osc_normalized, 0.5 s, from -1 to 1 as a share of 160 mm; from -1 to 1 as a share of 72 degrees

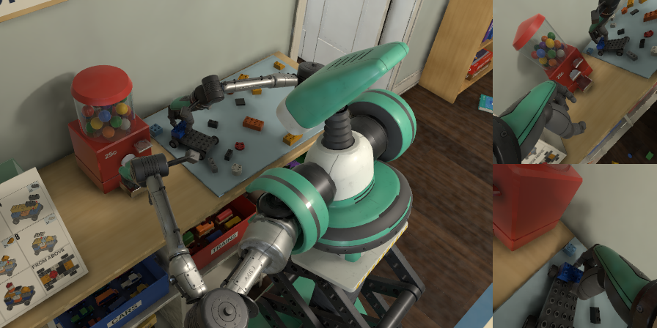R 596 30 58, 1 1 -100, 99 13 1, 13, tips 12 28 123, 16 67 125, 6 45 63, -10 42 56, -22 42 51. L 390 334 180, 0 -1 -100, -92 38 -1, 29, tips 15 -17 124, 15 -77 126, 6 -44 74, -10 -40 66, -22 -39 59. Base. Camera -280 829 1140, 42 -55 -72, -75 -66 6

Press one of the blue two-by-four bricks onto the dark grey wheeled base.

[0.002, 0.000, -0.045, 0.000, 0.000, 0.000, 1.00, 0.000, 0.008, 0.000, 0.001, -0.008, -0.003, 0.000, 0.000, 0.000, 0.000, 0.000, 0.000, 0.000, 0.000, 0.000, 0.000, 0.000, 0.000, 0.000, 0.000, 0.000, 0.40, 0.000, 0.000, 0.000, 0.000, 0.000, 0.000, 0.000, 0.000, 0.000, 0.000, 0.000, 0.000, 0.000, 0.000, 0.000, 0.000, 0.000, 0.000]
